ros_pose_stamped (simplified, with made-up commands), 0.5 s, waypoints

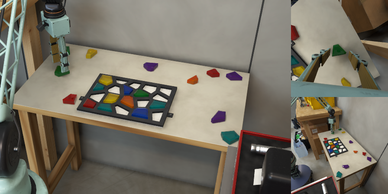R 862 212 902, 0 0 -100, 66 75 0, 84. Camera -609 -572 1935, 77 20 -60, 27 -96 2
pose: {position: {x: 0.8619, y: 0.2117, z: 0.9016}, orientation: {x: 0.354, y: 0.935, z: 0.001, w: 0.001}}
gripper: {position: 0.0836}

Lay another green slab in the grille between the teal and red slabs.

pose: {position: {x: 0.8619, y: 0.2111, z: 0.8855}, orientation: {x: 0.354, y: 0.935, z: 0.001, w: 0.001}}
gripper: {position: 0.0787}
